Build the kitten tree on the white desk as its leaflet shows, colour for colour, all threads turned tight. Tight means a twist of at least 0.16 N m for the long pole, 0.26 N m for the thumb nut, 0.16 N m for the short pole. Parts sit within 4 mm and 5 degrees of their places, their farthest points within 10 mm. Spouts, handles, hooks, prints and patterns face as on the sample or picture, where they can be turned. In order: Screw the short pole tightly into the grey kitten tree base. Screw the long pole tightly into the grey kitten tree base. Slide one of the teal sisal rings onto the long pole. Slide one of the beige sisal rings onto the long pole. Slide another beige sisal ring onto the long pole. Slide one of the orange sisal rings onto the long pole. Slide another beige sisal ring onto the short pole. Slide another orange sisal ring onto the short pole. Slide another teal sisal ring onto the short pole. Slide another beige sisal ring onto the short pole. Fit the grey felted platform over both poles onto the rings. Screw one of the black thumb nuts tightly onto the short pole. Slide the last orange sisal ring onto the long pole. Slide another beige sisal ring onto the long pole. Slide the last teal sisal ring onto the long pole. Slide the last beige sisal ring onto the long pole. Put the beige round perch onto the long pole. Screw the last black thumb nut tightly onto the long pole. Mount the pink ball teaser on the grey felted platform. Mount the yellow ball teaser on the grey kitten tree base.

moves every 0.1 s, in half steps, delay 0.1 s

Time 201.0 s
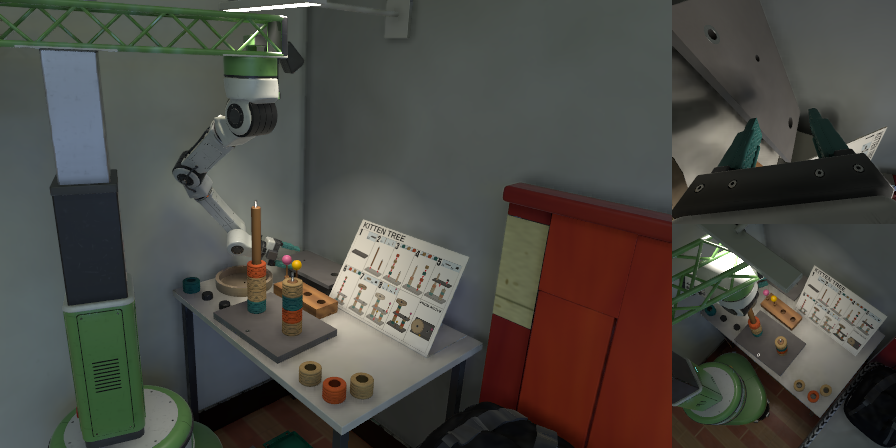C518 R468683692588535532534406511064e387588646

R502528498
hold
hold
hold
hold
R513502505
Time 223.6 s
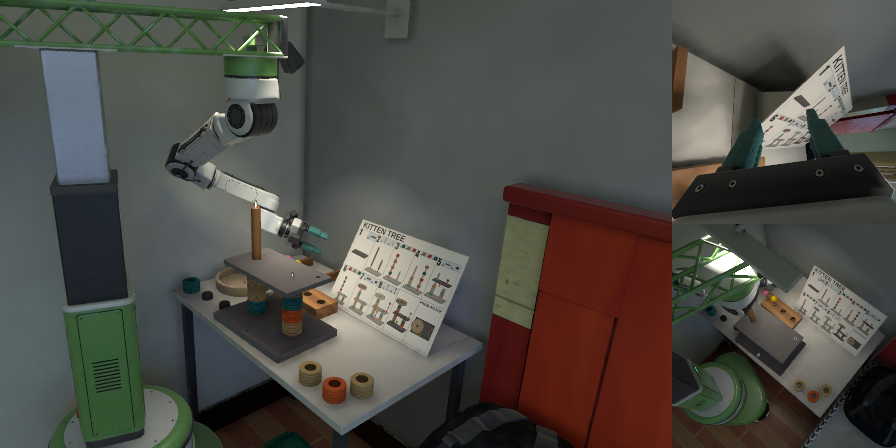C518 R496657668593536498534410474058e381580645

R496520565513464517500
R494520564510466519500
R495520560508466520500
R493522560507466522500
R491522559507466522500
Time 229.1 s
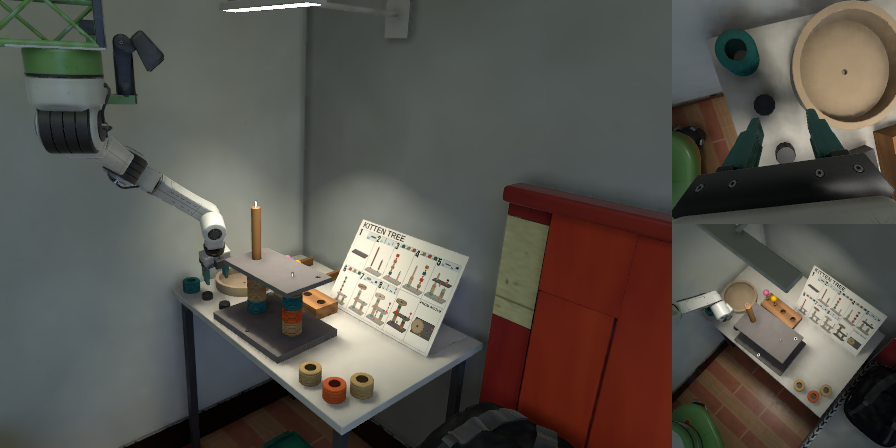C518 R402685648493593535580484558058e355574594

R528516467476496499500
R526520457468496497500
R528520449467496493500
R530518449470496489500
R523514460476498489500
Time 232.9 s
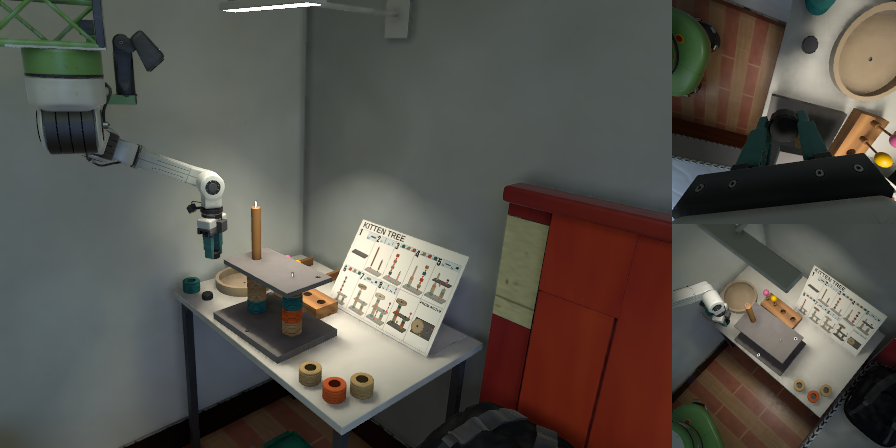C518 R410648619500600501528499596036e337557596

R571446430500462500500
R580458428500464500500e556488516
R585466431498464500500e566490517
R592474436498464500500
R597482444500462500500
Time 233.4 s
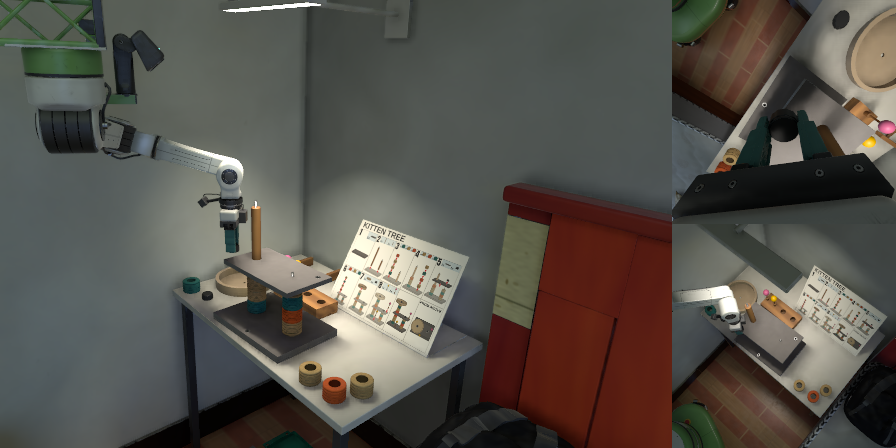C518 R429638602500600501498499600036e348555599

R603492451500462500500
R608500458500462500500
R610510467500462500500e609518489
R610516475500464498500e608516483
R608522483500464498500
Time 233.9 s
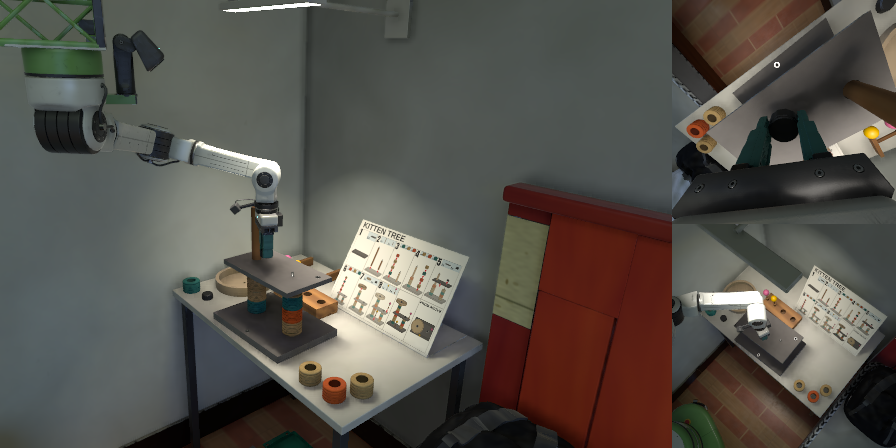C518 R459638591499600500462500592036e380559598

R603526488500466498500
R581524493500474498500
R556518498500482498500
R529508500
R510502500
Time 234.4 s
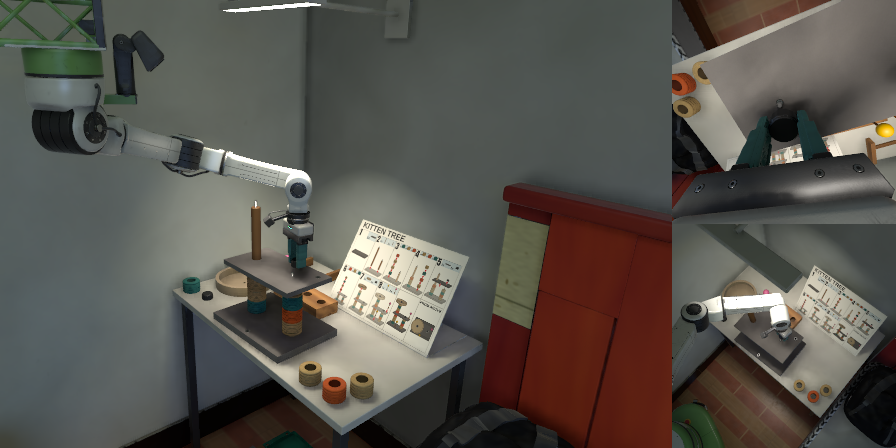C518 R478643589500600500443500583036e397564592

R502498502502500500500
hold
R498500500
R491502496
R480508487
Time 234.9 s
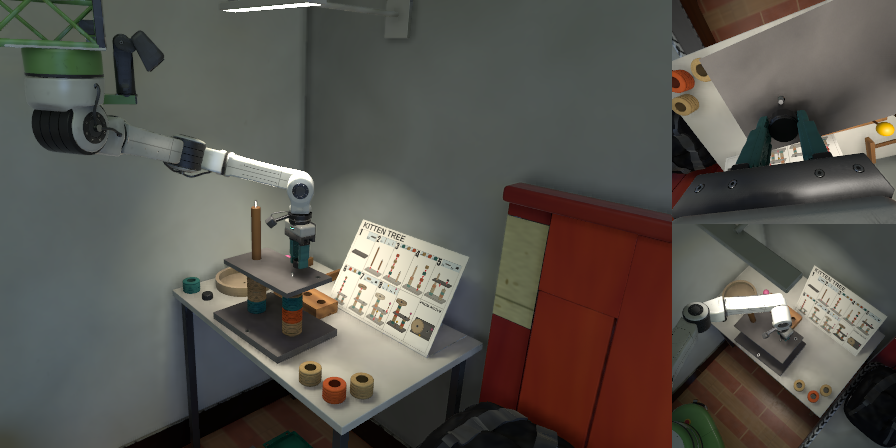C518 R478644589500600501443499582036e398564592

R477514485
R480516487e485504505
R487514493e493502503
R495512497
R498508500
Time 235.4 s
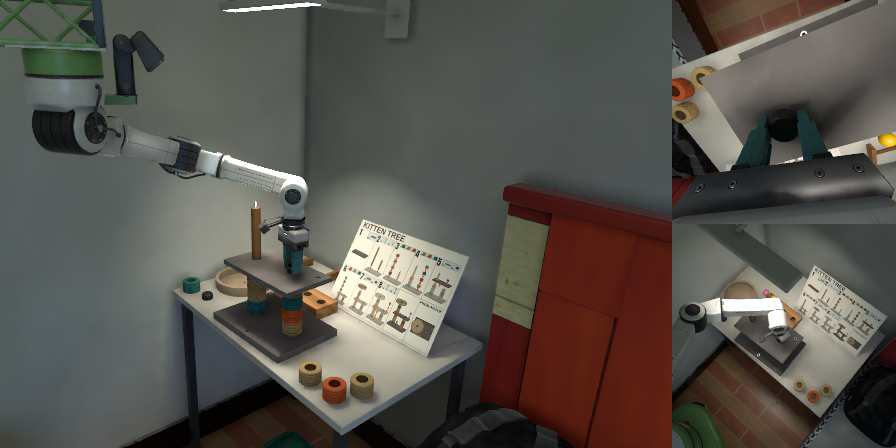C518 R474647586500600501443499582036e395565593

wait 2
R498502498
R497500497
R497502497
R498506500
hold
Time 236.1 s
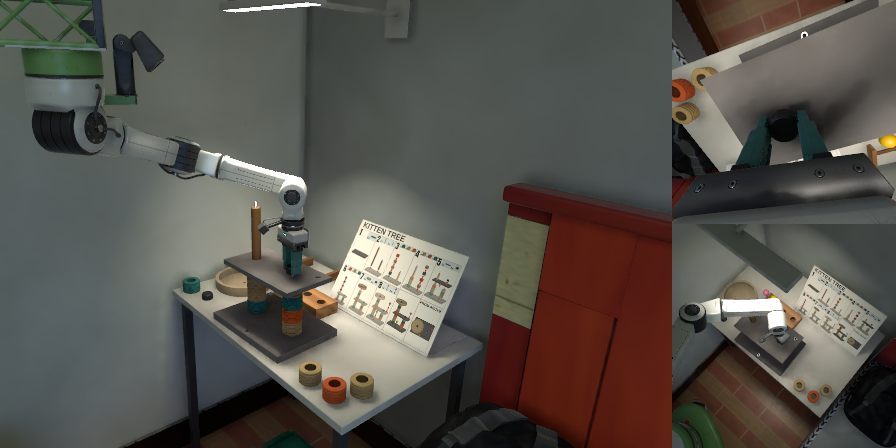C518 R473647586500600501443499582036e394566593

hold
hold
R500506500500500500504
R500510500
R500508500
hold
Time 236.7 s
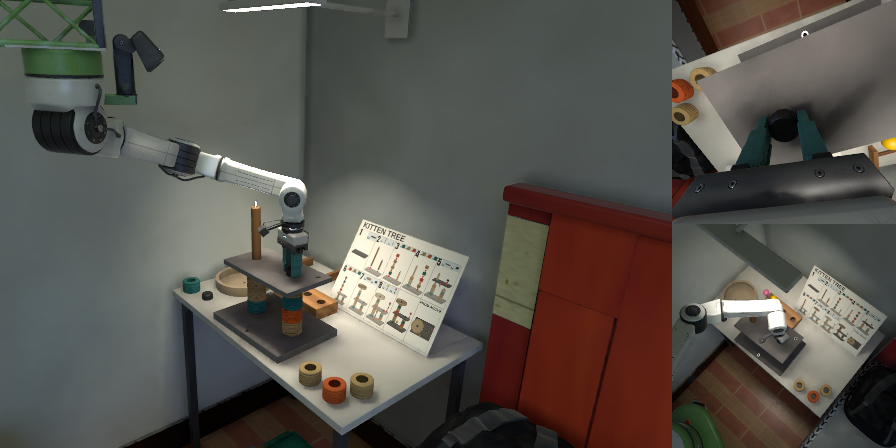C518 R473649586500600500443500582036e395567592

hold
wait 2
R498502502500542500500
R498502502500586500500e503490503
R498502502500606500500
R500502502500608500500
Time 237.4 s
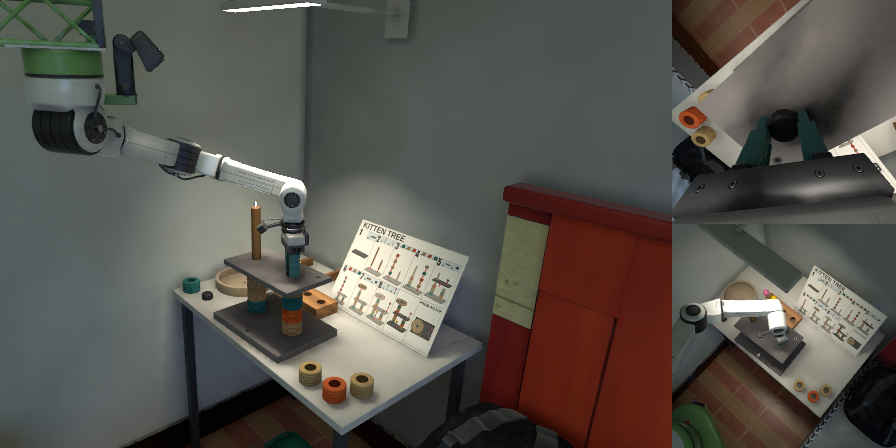C518 R473649586500600500479500598036e395566592

R500502502500608500500e503486503
R500502502500608500500
R500502502500608500500
R500502502500608500500e504492501
R500502502500608500500
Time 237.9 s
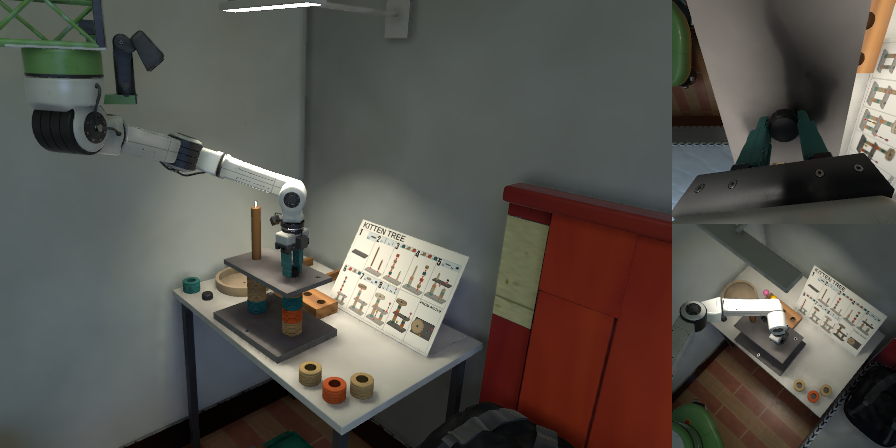C518 R474649586501600500569500573036e395563593

R500502500500608500500
R500502500500608500500e504492501
R500502500500608500500
R500502500500608500500
R500502500500608500500e504494501
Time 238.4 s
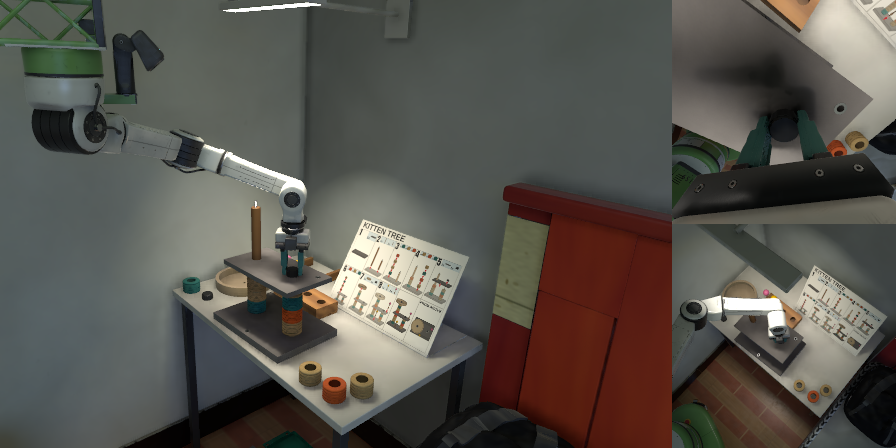C518 R474649586501600500599499484036e396561593

R500502500500608500500
R500502500500608500500
R500502500500608500500e504494499
R498502500500600500500
R498502500500564500500
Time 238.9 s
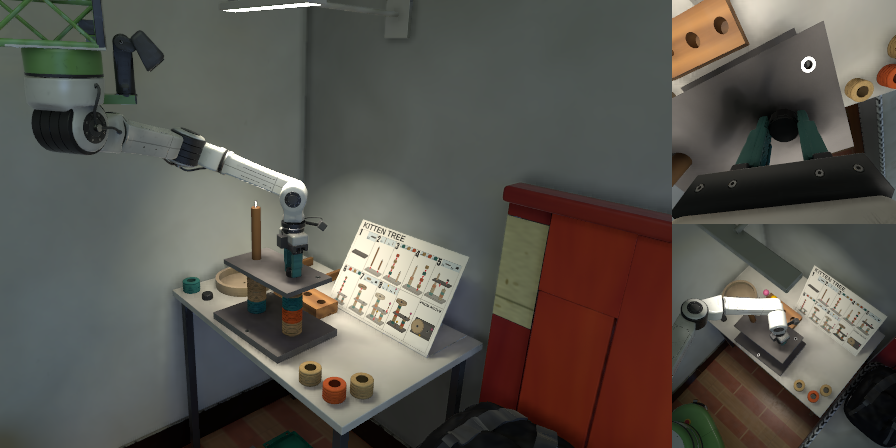C518 R474649586500600499542499409036e397560593

R498502500500526500500
hold
hold
R500502500500498500516
hold
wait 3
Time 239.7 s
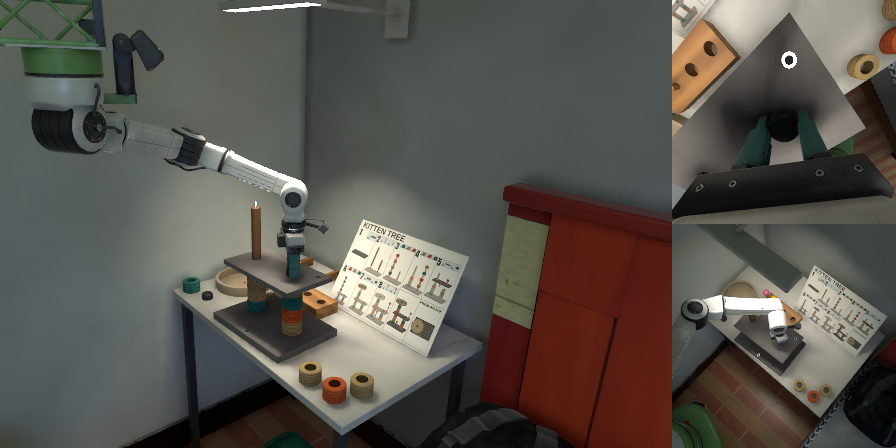C518 R474649586500600499524499403036e398560593

hold
hold
hold
R498500500500494500500
R498500500500458500500
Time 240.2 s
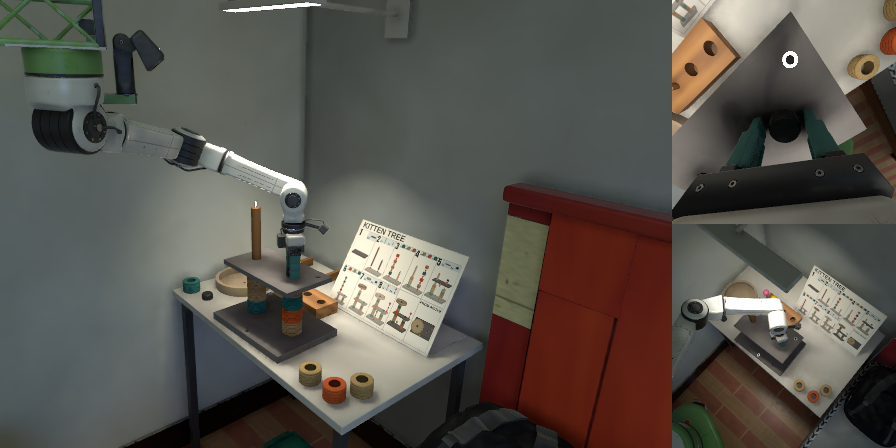C518 R474650586500600499524499403052e398560593

R500498500500416500500e502500500
R500498500500396500500
R500498500502394500500
R498500500500392500500e500504500
R500498500500392500500
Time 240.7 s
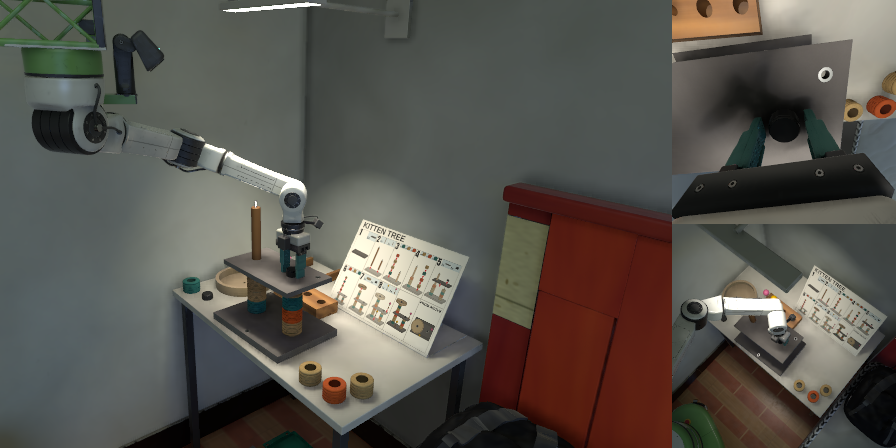C518 R474650586500600500580500440052e397561593

R500498500500392500500
R500500500500392500500e498506500
R498500500500392500500
R500498500500394500500
R500500500500394500500e500506498
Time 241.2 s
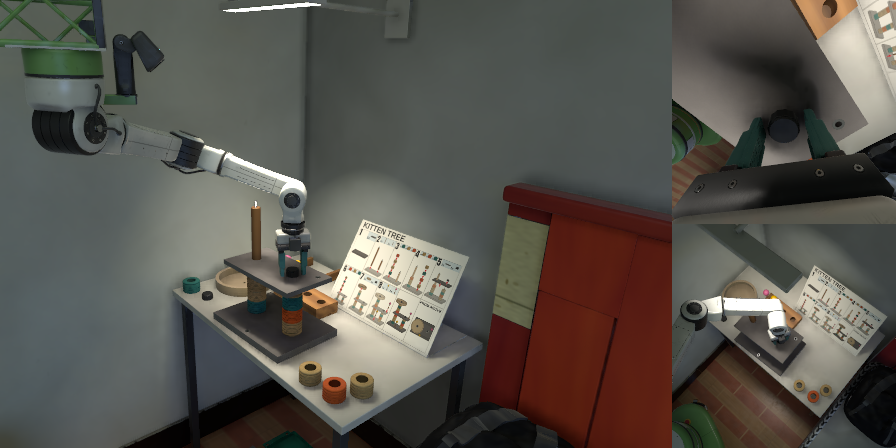C518 R474650586501600500594499533052e396562593

R500500500500392500500
R500498500500392500500
R498498500500392500500e498508498
R498500498500392500500
R498500500500392500500
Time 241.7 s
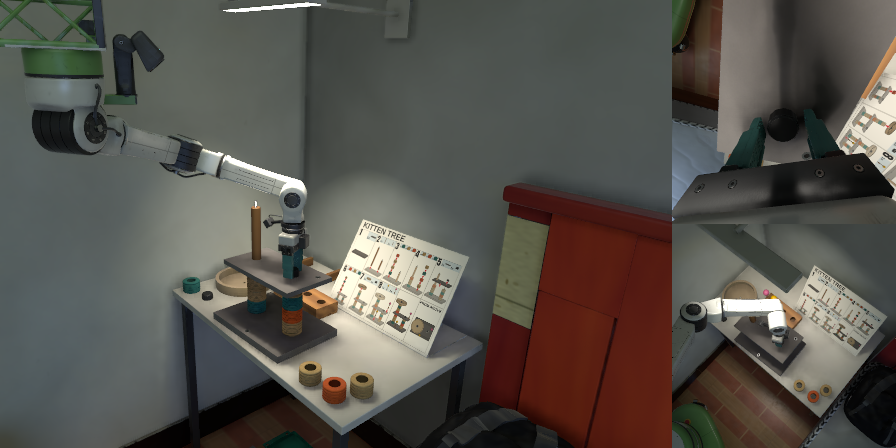C518 R474649586500600501526499597052e395564593

R500500500500394500500e498510498
R500498500500394500500
R500500498500392500500e498508498
R498500500498392500500
R500498500500392500500e497510497
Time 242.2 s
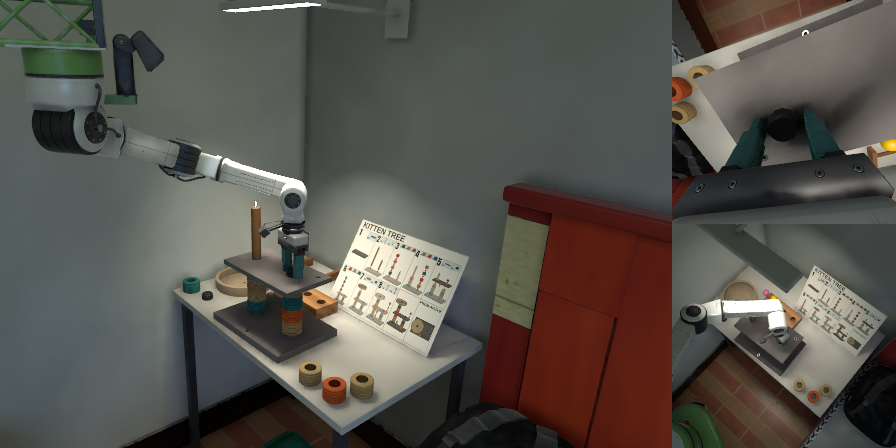C518 R474650586500600501434499575052e395567592

R500498500500392500500
R500498500500392500500e497512495
R498500500500392500500
R500498500500394500500e497512497
R500500498500394500500
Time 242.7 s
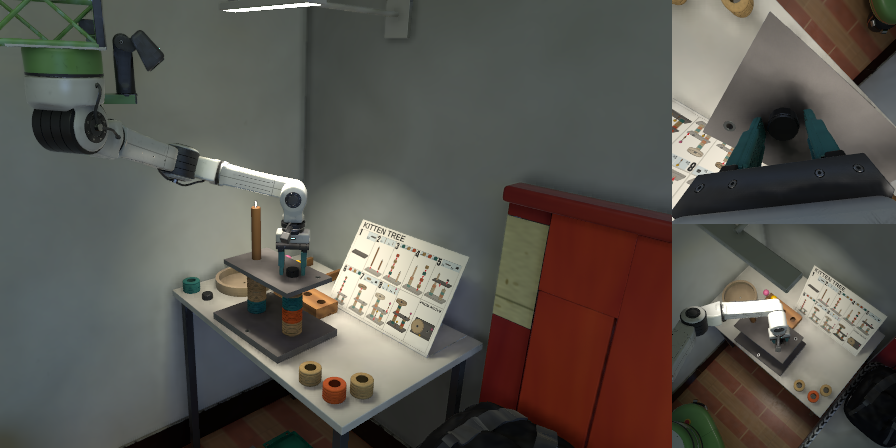C518 R474649586500600500401500488052e394571591

R500498500500392500500e495514495
R498500500500392500500
R498500500500392500500e495514495
R500500498500400500500
R502498500500436500500
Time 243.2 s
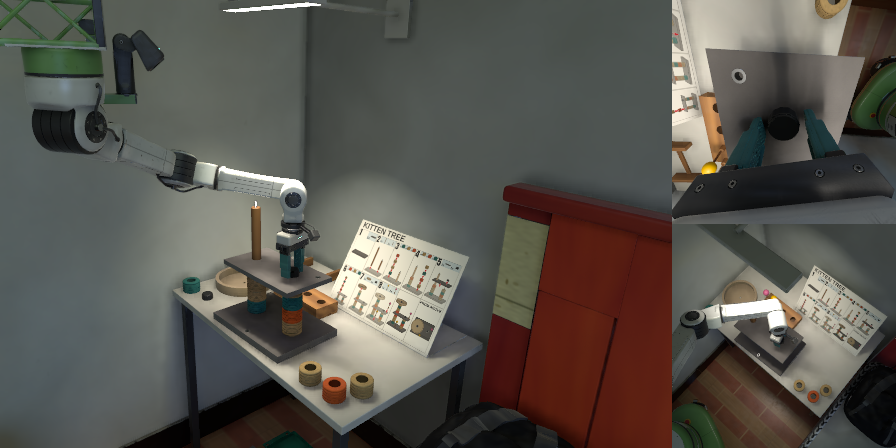C518 R473650586500600499454499411052e393575589

R500500500500476500500
hold
R500498500500500500478
hold
hold
hold
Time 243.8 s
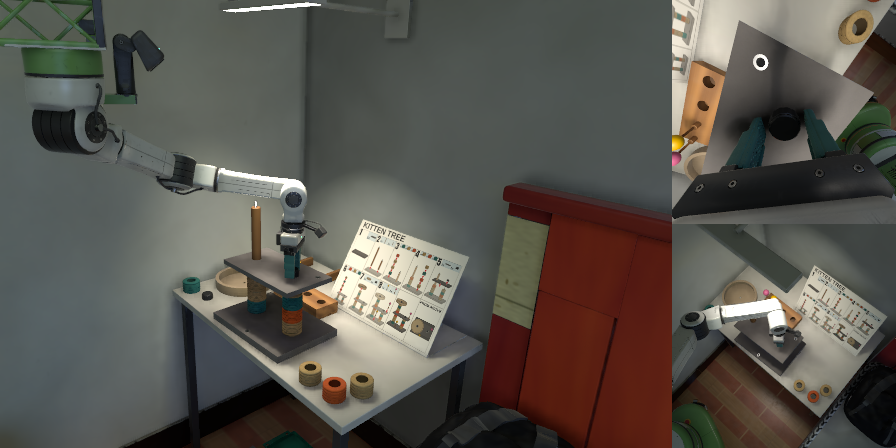C518 R474649586500600499482499402052e392576589

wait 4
R500500500500500500493
hold
hold
R500500500500544498500
R500500500500588498500e502482509
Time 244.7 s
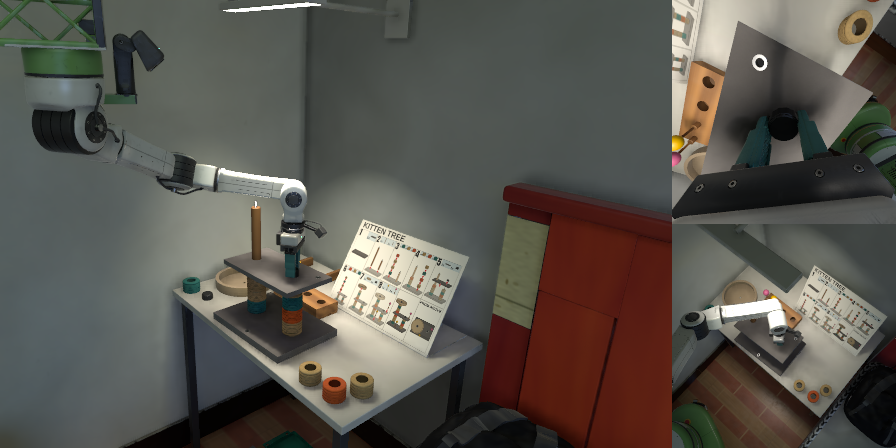C518 R474649586500600499481499402037e392576589

R500500500500606500500
R500500500500606500500
R500500500500608500500e503484505
R498500500500608500500
R498500500500608500500e503482507
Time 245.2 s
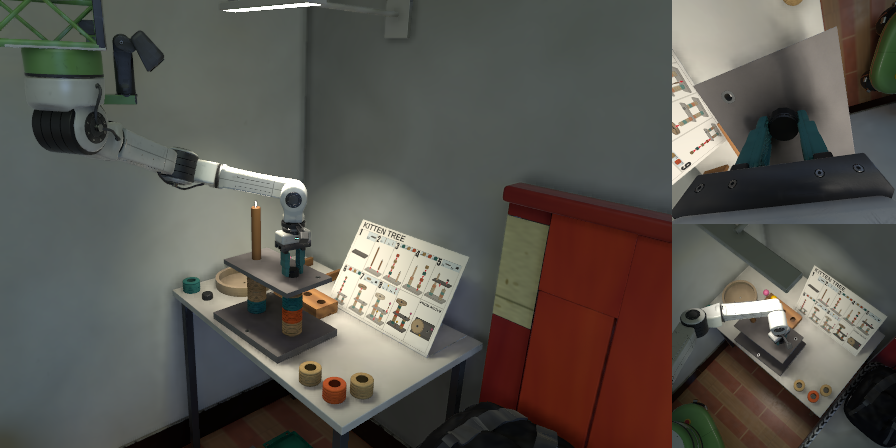C518 R474649586499600500408499461037e394571591

R498500500500608500500
R498500500500608500500
R498500500500606500500e503484505
R498500500500606500500
R498500500500608500500
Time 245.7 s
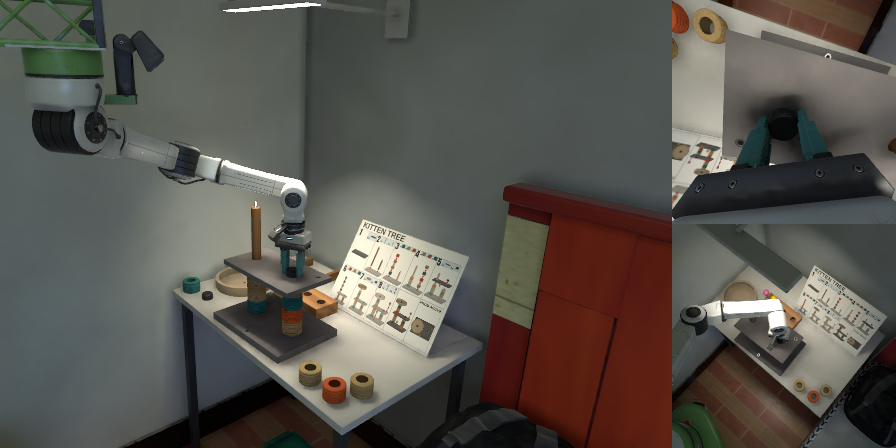C518 R474650586500600500416499554037e395567592

R498500500500608500500e505488503
R498500500500608500500
R498500500500608500500
R498500500500608500500e505488503
R498500500500608500500
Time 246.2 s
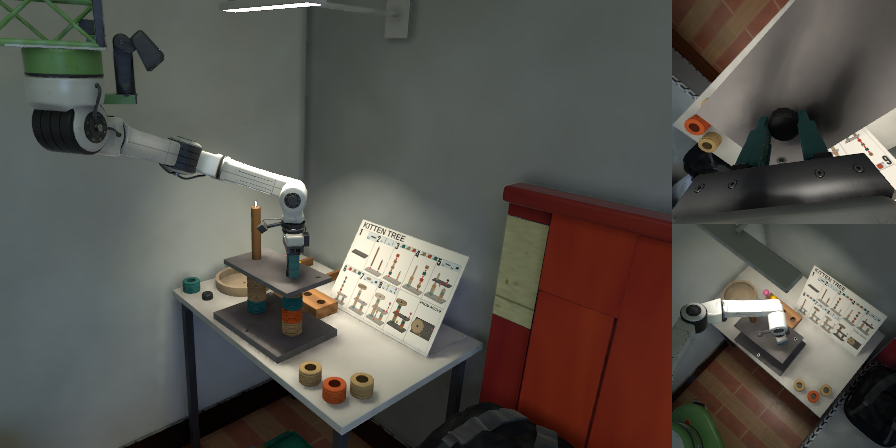C518 R474650586500600501488499599037e395566592

R498500502500608500500
R498500502500608500500e503490503
R498500502500606500500
R498500502500606500500
R498500502500608500500e506492501
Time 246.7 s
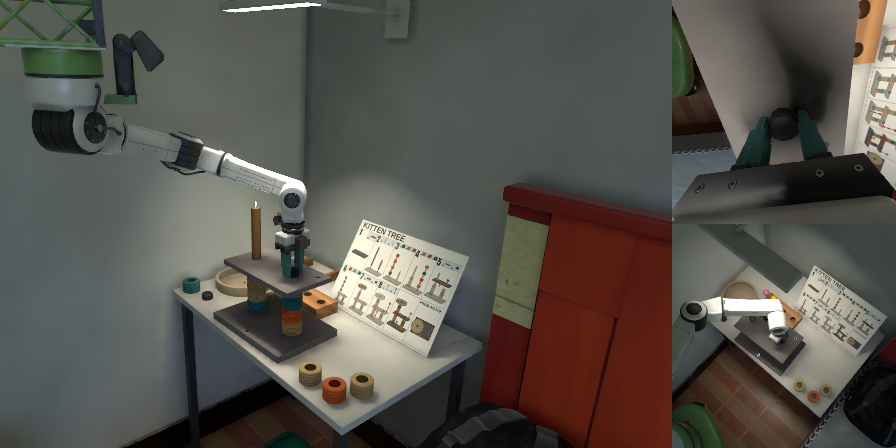C518 R474650586501600500575499566037e396563593

R498500502500608500500
R498500502500608500500
R498500502500608500500e504494501
R500500502502608500500
R500500502502606500500
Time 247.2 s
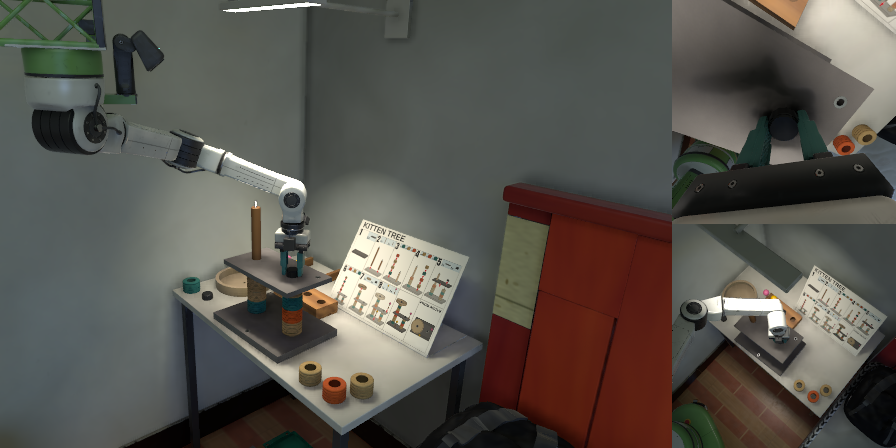C518 R474650586501600500597499474037e397561593

R500500502500606500500e504494501
R500500502500608500500
R500500502500602500500
R500500502500564500500
R500500500500524500500
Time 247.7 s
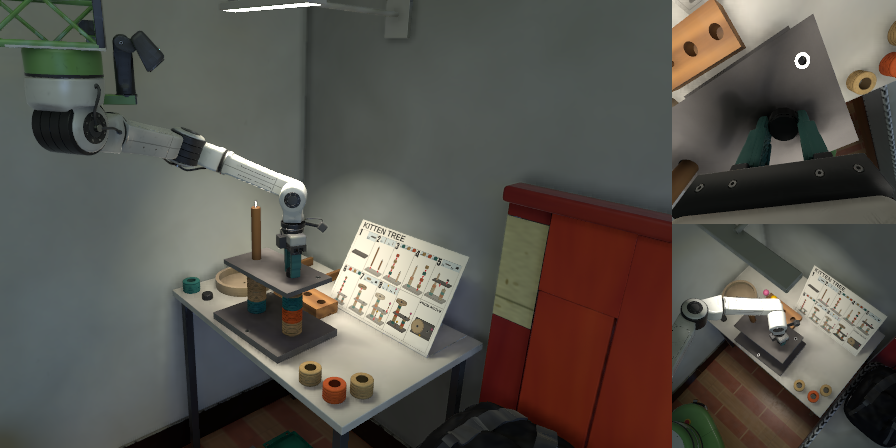C518 R474650586500600499535499406037e397560593

hold
hold
R500500500500500500515
hold
hold
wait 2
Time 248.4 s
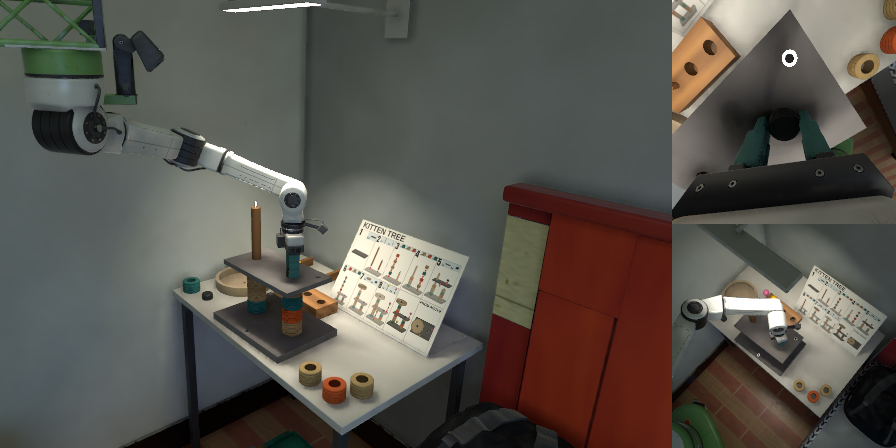C518 R474650586500600499524499403045e397560593

hold
R500498500500494500500
R500498500500456500500e502496500
R498500500500416500500
R498500500500398500500e496500501
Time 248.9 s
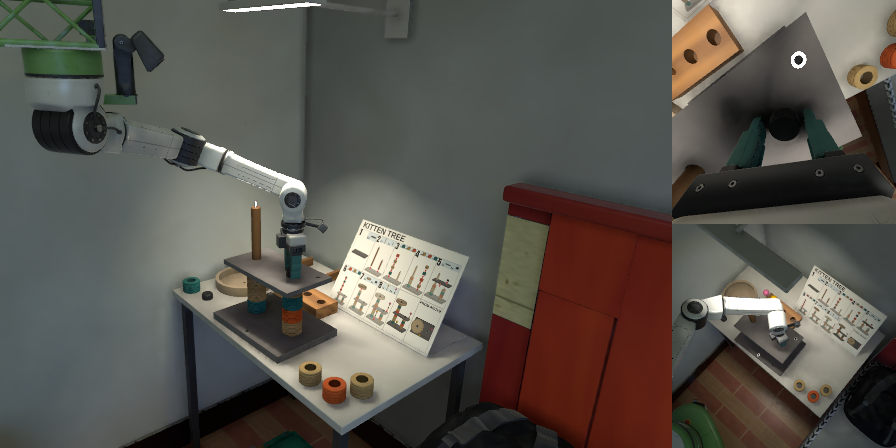C518 R474650586500600499552499415052e397560593

R500500500500394500500
R502498500502392500500
R500500500500392500500e498504500
R500498500500392500500
R498498500500392500500
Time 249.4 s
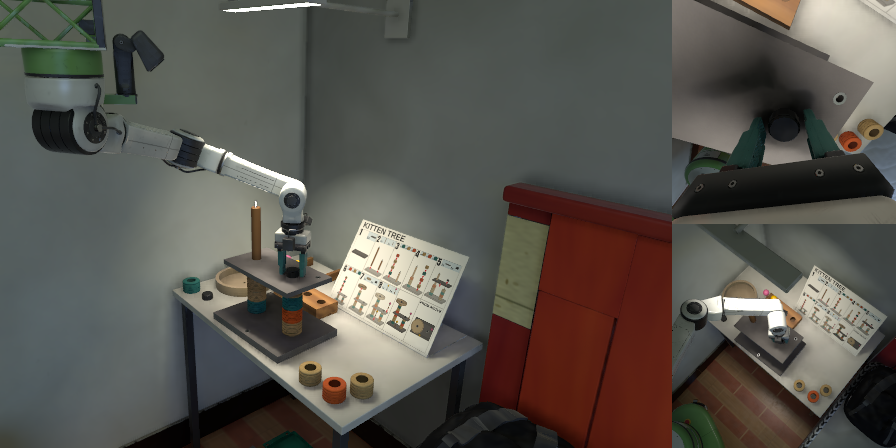C518 R474650586501600500599499485052e397561593

R500500498500392500500e496506499
R500500500500394500500
R500498500500394500500
R498500500500392500500e496506499
R498500500500392502500
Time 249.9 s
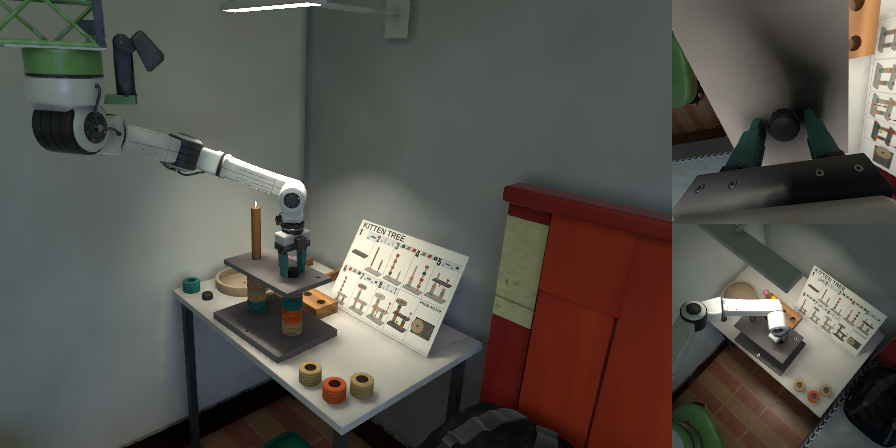C518 R474650586501600500568499573052e396563593

R500498500500392502500
R500500500500392500500e498508498
R500500500500392500500
R500500500500394500500
R500500500500394500500e498510498
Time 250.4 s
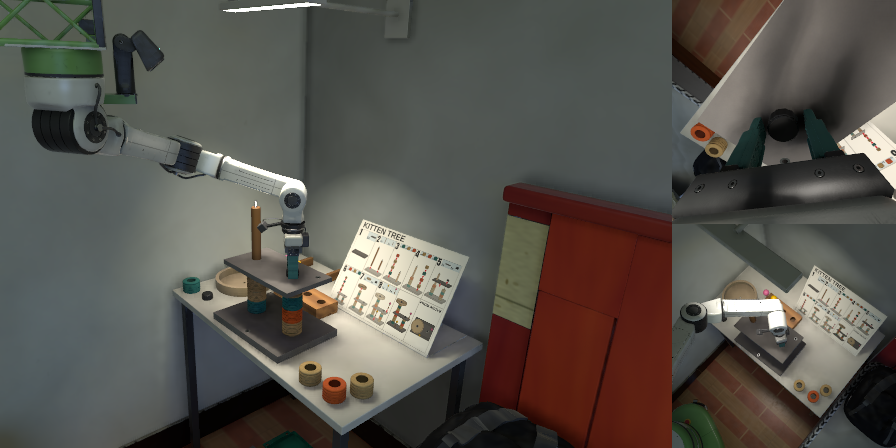C518 R474650586500600500477500597052e395565592

R500498500500392500500
R500498500500392500500
R498500498500392500500e497510497
R498500498500392500500
R500498500500392500500
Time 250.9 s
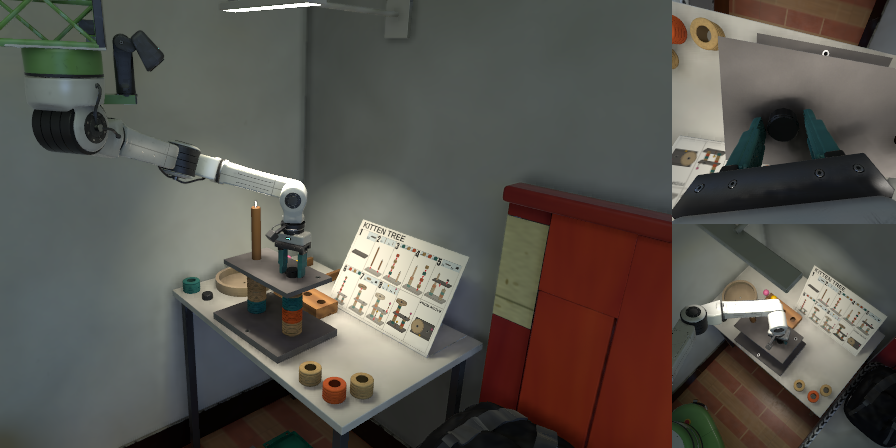C518 R474650586500600500404500526052e394569591

R500500500500394500500e497516495
R500500500500394500500
R500500500500392500500e497510497
R498498500500392500500
R500498500500392500500
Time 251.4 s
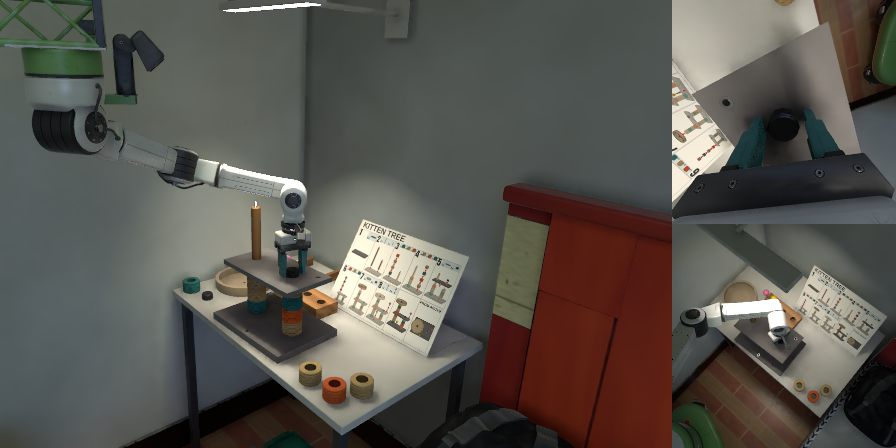C518 R474650586500600500418499443052e393572590

R500500500500392500500e495518493
R500500500500400500500
R500498500500436500500
hold
hold
